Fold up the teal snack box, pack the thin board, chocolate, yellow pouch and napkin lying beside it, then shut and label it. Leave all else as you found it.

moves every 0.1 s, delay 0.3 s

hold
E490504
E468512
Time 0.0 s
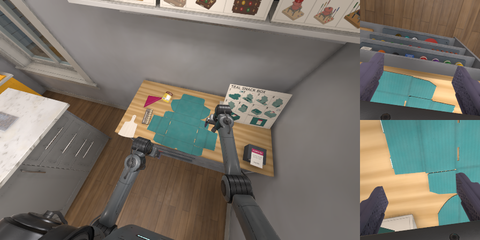C563 R559693335500600500404500528094e554632245 L456694289500600500404500528094e425650205 E516563

E446520
E439523
E453517
hold
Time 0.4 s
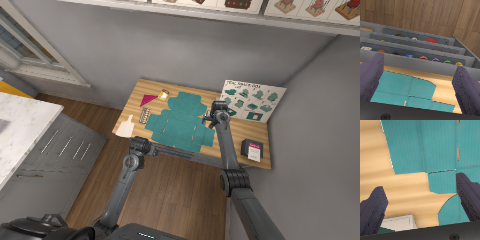C564 R554693338500600500403500523094e554632247 L454694287500600500403500523094e427650202 E513564

hold
hold
hold
hold
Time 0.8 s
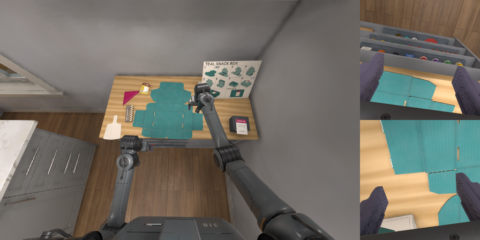C569 R530692348500600500400500501094e550631260 L444692277500600500400500501094e436649188 E500569

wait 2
B502507498
B505521493
B508536488
B510545485
B511546485
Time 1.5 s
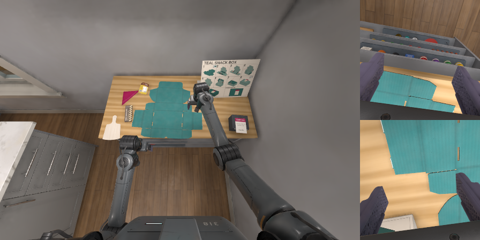C569 R530692349500600500400500500094e549631261 L444693277500600500400500501094e436649187 E500569

B509538488
B506524492
hold
hold
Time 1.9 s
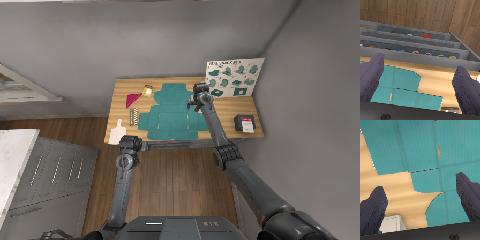C569 R529692349500600500400500500094e550631260 L443692277500600500400500501094e436649187 E500569

hold
hold
hold
hold
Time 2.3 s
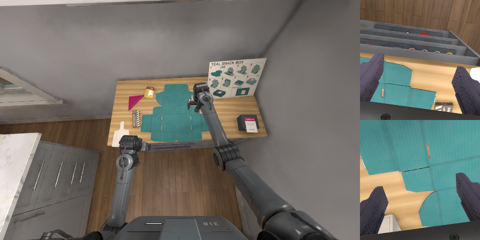C569 R529692349500600500400500501094e550631260 L443692277500600500400500501094e437649187 E500569

R509512510510500502460 L501505524504500499460
R516523520519500504460 L500510548508499499460
R521526523522501505460 L501511555510499498460
R520525523524501505500 L500510555510499498500
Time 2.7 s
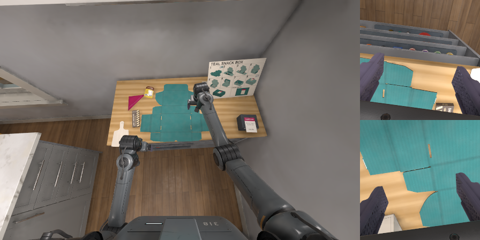C569 R529692349500600500400500500094e550631261 L444692277500600500400500501094e436649187 E500569

R519526522524500504460 L501510555510499498500
R519523521522500504461 L500510555511499499460
R512513513514501503500 L500510556511499499468
R504504504 L500511555511499498500
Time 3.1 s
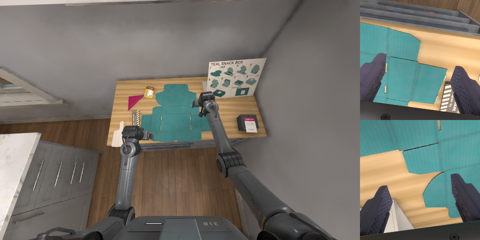C569 R537703358494595531400493500074e555638252 L444697299503599513400503500081e441651202 E500569

L500510555511499498500
R501500501 L501510555510499499500
L500510555510499499500
L499509555511499498500
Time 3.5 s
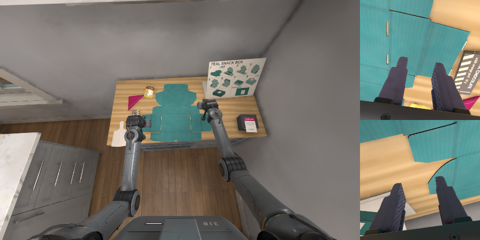C569 R542709363490586550401490499036e557640249 L444702324505596528400506499035e444650218 E500569

L500509555511499498500
L501509550510500499500
L500505531506500499500
hold
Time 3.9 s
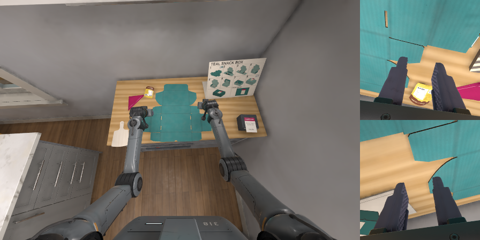C569 R542709364491586550401490499035e557640249 L445706345507591540400508499035e445646235 E500569

hold
hold
L499500501
R500505500e500506499 L499505501e500505500
